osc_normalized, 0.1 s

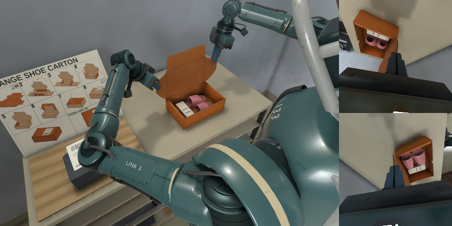R 578 -184 186, 4 23 -97, -98 21 1, 2. L 574 106 166, 12 -55 -82, 98 22 0, 2. Base. Camera -15 362 696, 60 -31 -73, -50 -86 -4

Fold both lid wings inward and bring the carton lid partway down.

[-0.020, 0.003, 0.000, -0.002, -0.018, -0.102, 1.00, -0.023, -0.004, 0.000, 0.001, 0.000, 0.117, 0.99, 0.000, 0.000, 0.000]
